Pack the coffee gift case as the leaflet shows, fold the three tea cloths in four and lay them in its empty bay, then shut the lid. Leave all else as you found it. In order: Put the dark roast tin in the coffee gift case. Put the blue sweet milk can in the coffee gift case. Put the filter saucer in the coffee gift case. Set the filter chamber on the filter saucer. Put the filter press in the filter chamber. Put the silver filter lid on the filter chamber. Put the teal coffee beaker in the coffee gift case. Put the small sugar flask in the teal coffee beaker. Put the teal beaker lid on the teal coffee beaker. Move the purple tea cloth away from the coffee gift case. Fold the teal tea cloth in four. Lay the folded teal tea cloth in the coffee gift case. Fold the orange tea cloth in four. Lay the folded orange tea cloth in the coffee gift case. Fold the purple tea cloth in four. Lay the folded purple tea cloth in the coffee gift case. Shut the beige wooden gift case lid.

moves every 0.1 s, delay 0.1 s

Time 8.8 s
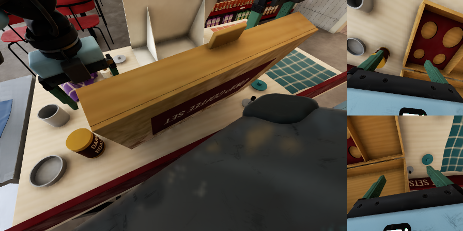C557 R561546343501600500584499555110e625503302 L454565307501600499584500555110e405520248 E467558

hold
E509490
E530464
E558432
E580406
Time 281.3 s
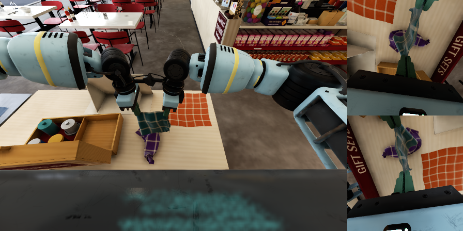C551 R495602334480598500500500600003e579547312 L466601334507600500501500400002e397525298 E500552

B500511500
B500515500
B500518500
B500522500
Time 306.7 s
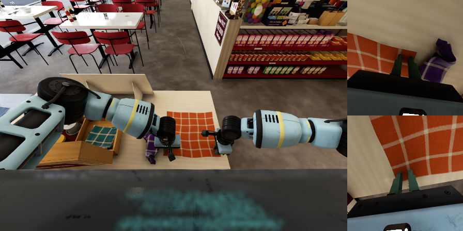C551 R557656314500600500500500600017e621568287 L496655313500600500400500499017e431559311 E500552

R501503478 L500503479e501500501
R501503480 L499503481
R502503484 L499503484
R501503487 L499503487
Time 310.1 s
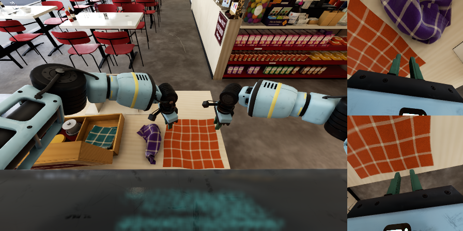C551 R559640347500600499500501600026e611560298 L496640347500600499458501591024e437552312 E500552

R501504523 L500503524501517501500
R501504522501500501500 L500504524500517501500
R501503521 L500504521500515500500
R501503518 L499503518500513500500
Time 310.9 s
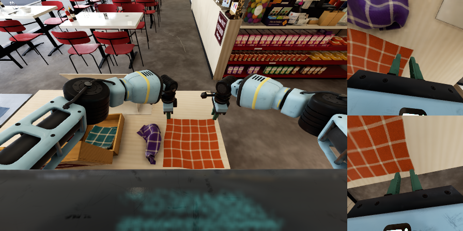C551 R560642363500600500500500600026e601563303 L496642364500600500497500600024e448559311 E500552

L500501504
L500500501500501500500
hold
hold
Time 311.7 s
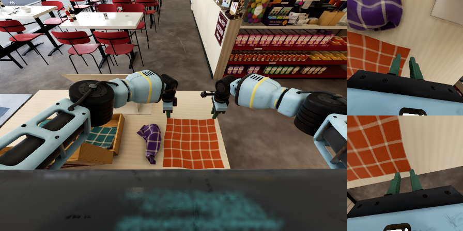C551 R560643365500600500500500600026e600563303 L495643366500600500500500600024e450561310 E500552

R502508502 L500507502
R502509503e495501502 L500509502501500500500
R503511503 L500511502
R503512503 L499512503
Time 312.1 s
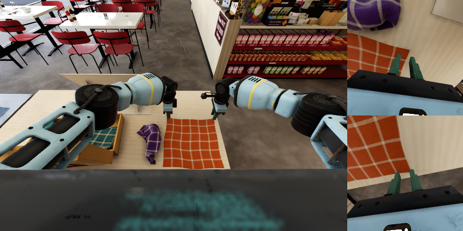C551 R561647366500600500500500600026e598565304 L495647367500600500500500600024e453564309 E500552

R502514502 L500514502
R501513501 L501513501
R500512501 L500512500
R500510501 L500509501
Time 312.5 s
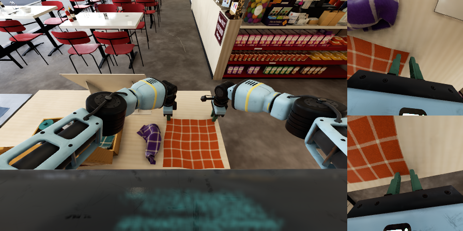C551 R562653366500600500500500600026e596568304 L495653367500600500500500600024e457568307 E500552

R500509500 L500508500
R501507500 L500506500
R500504500 L500505500
R500502500
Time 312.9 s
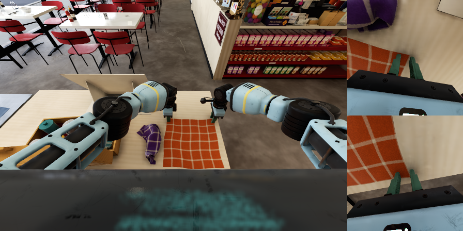C551 R562656367500600500500500600026e594570304 L495655368500600500500500600024e461571305 E500552

hold
hold
R500502500500500500493 L500502500500500500496
hold
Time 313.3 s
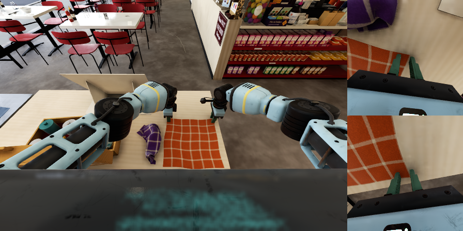C551 R562656367500600500500500600019e594570304 L495656368500600500500500600020e461571305 E500552

hold
R500502500
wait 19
L500501501500499500497
L500501501500499500490
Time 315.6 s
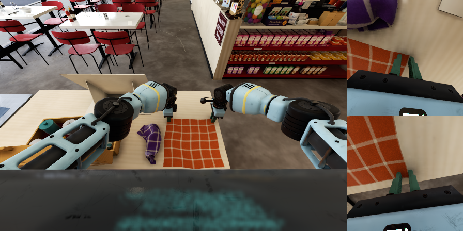C551 R562656367500600500500500600019e594570304 L495655368500600500500500600020e461571305 E500552

L500501500500500500505
L500501500500500500509
hold
hold
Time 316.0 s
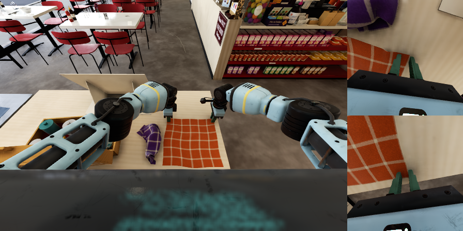C551 R562656367500600500500500600019e594570304 L495655367500600500499500600019e461571305 E500552

hold
R500502500500500500493 L500501501500500500493
hold
L500501500
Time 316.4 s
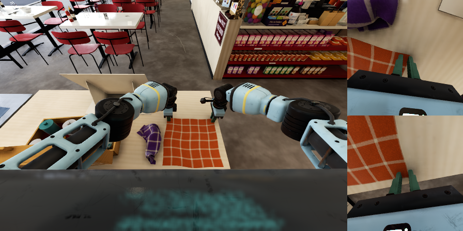C551 R562656367500600500500500600012e594570304 L495655368500600500499500600012e462571305 E500552

hold
hold
hold
R501502500500500500496 L500501500500500500496
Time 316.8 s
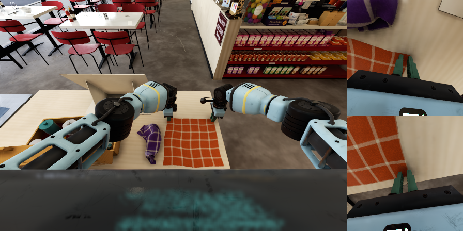C551 R562656367500600500500500600012e594570304 L495655368500600500499500600012e461571305 E500552

hold
hold
hold
R500502499499500499495 L499501501500500500495
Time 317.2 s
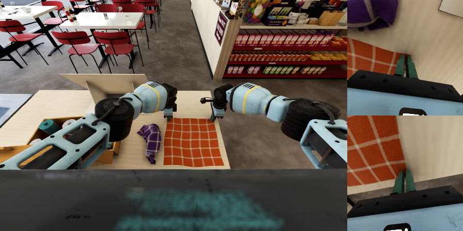C551 R562656367500600500500500600007e594570304 L496655367500600500499500600006e461571305 E500552

hold
L500501500
R501502500500500500500
hold
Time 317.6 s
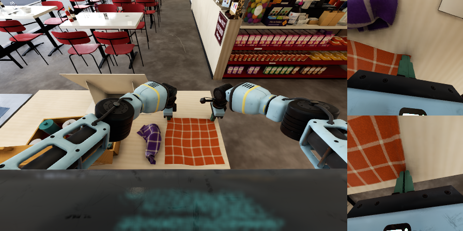C551 R562656367500600500500500600002e594570304 L495655368500600500499500600000e461571305 E500552

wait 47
L500499500
L500497500500500500523
L500495501
L500494501
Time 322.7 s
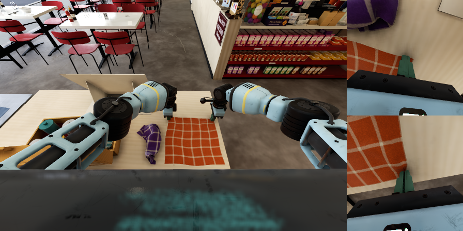C551 R562656367500600500500500600002e594570304 L495655368500600500499500600009e460570306 E500552

hold
L500499500
hold
hold
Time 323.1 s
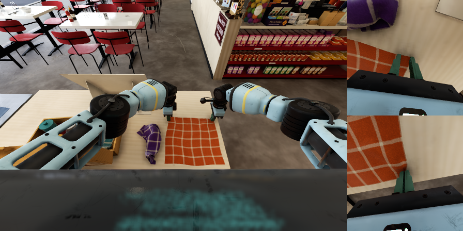C551 R562656367500600500500500600002e594570304 L495653367500600500499500600023e458569307 E500552

hold
L501500501500500498500
L503500502500501495500
L505500503500501491500
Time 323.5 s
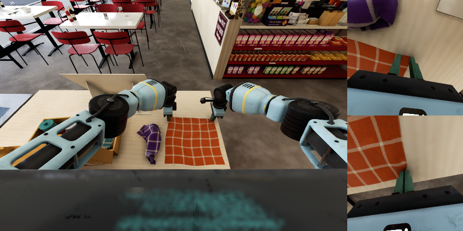C551 R562656367500600500500500600002e594570304 L496653368504600500500500600023e457569307 E500552

L506501502500500489500
L504504501500500492500
L502506501500500496500
L502506500
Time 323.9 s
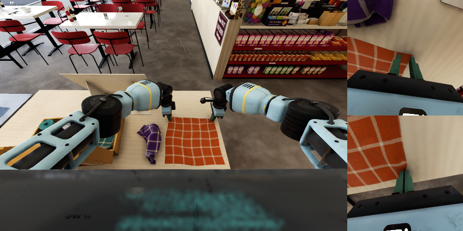C551 R562656367500600500500500600002e594570304 L498654369515599500500500600023e454570307 E500552

L501505500
hold
L500502500
hold
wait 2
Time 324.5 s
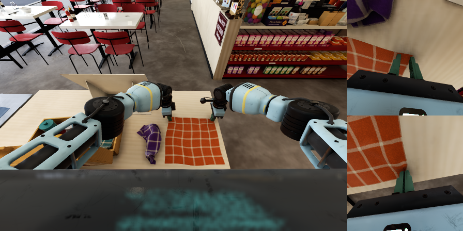C551 R562656367500600500500500600002e594570304 L498655369515599500500500600023e455571307 E500552

L500502500500500500494
hold
hold
hold
L500502501500500500494
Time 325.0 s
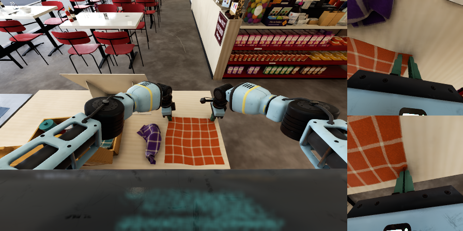C551 R562656367500600500500500600002e594570304 L498655369515599500500500600017e455571307 E500552

hold
hold
hold
L499502501501500500496
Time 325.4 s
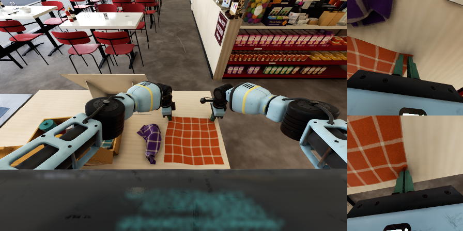C551 R562656367500600500500500600002e594570304 L498655369516599500500500600006e455571307 E500552

hold
hold
L500502500
L500502500500500501495
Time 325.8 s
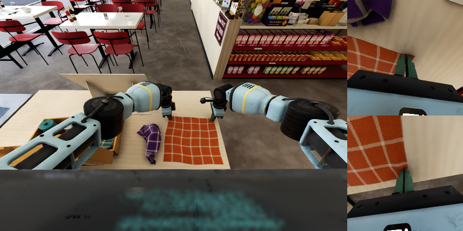C551 R562656367500600500500500600002e594570304 L498655369516599501500499600005e454571307 E500552

hold
hold
hold
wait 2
L499502498
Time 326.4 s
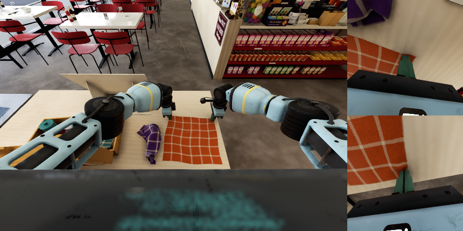C551 R562656367500600500500500600002e594570304 L498655369515599501500499600000e455571307 E500552

L499502496
L499502494
L499502492499500501500
L499502491
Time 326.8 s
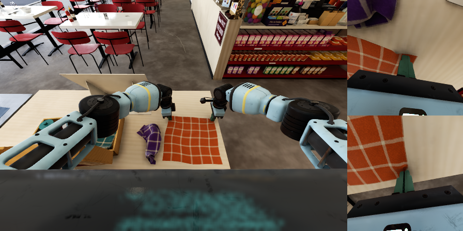C551 R562656367500600500500500600002e594570304 L498655366515599500500500600000e450570308 E500552

L499502490500500502500
L499502489500500502500
L499502489
L499502490499500501500
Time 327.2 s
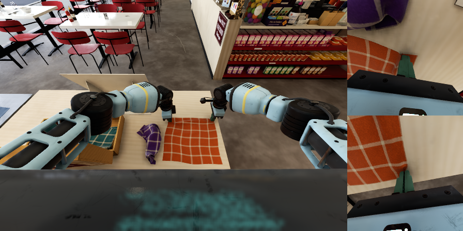C551 R562656367500600500500500600002e594570304 L497655362513599501500499600000e445568309 E500552

L499502490499500502500
L499502492
L499502495
L499502497
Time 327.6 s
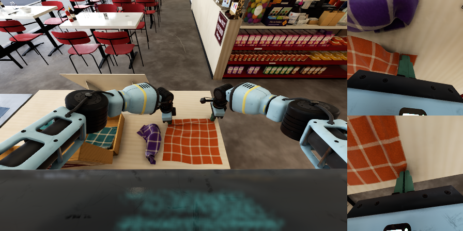C551 R562656367500600500500500600002e594570304 L497655359511599500500500600000e443567309 E500552

hold
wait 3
L499500500500500501500
L499497500500500502510
L500494500500500503500
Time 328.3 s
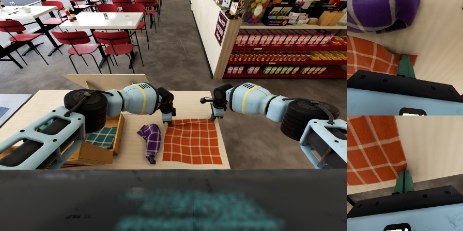C551 R562656367500600500500500600002e594570304 L497655359510600500500500600000e443566309 E500552

L500492501500500504527
L499492503500500504500
L498492505500500504506
L498493506500500504500
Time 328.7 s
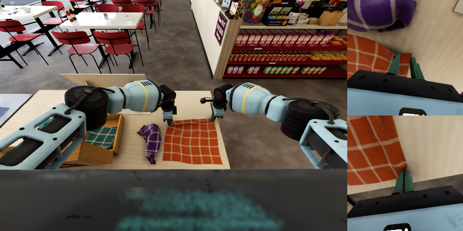C551 R562656367500600500500500600002e594570304 L497651360504600500500500600030e445564310 E500552

L498494506499500504500
L499496505499500503500
L500497504500500502500
hold
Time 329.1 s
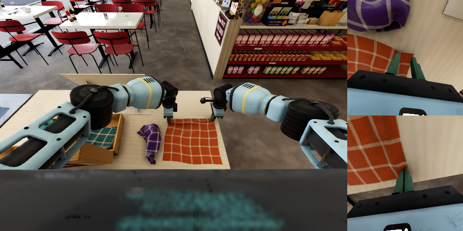C551 R562656367500600500500500600002e594570304 L496649362500600500500500600030e449563310 E500552

L500500501
hold
hold
hold
L500500497500500500485
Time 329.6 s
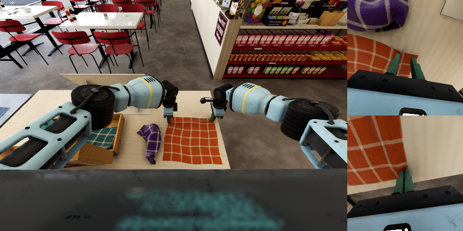C551 R562656367500600500500500600002e594570304 L496649362499600500500500600030e449563310 E500552

L500500494
L499499492
L499498489
L499497485
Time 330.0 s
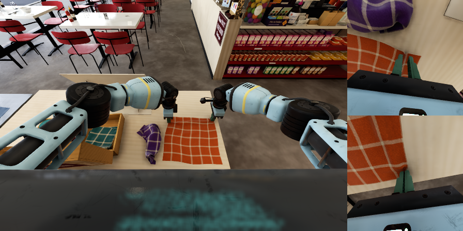C551 R562656367500600500500500600002e594570304 L496648359499600500500500600015e445561311 E500552

L499496482
L499496479e485487503
L499495476e485486503
L499495472e484487502
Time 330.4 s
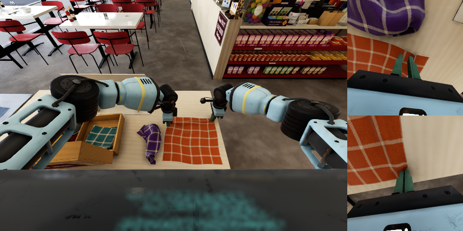C551 R562655366500600500500500600002e594570304 L495646349499600500500500600015e438556312 E500552

L499495470e484488501
L499497469e486490500
L499499467e489492499
L499502467e491494499
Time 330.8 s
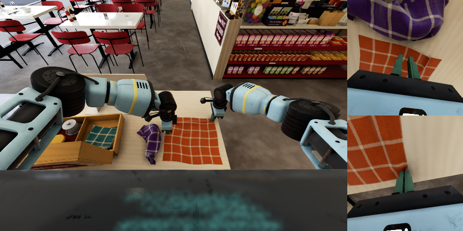C551 R562655366500600500500500600002e594570304 L495644335499600500500500600015e432551312 E500552

L500506467
L500508468
L499507469500500499500
L499507471
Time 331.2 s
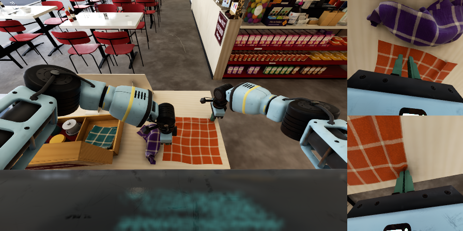C551 R562656367500600500500500600002e594570304 L494647321500600500500500600015e430551312 E500552

L500507475
L500509482
L499511488
L499512492
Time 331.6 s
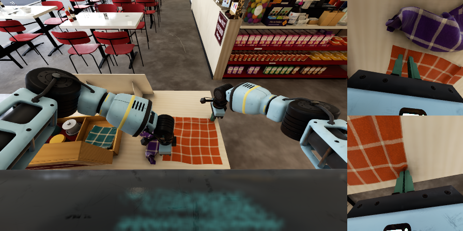C551 R562656367500600500500500600002e594570304 L494651313500600500500500600015e430553311 E500552

L499512495
L500510498
L500507499
hold
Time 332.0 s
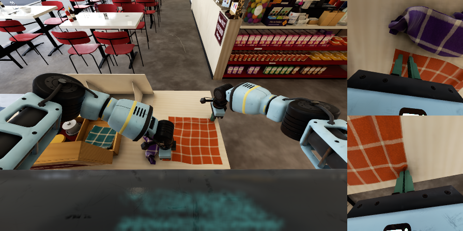C551 R562656367500600500500500600002e594570304 L494655311500600500500500600015e430556311 E500552

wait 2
R500502498 L500502498
R500501497 L500502496e503498501
R500501496 L501501493
R500500495 L502501491
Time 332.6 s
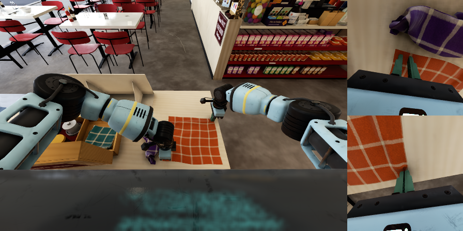C551 R562655366500600500500500600002e595570303 L494655310500600500500500600014e431556311 E500552

R500499494 L503502490
R500498493 L503502488
R500498494 L503502487
R500498494 L503502487
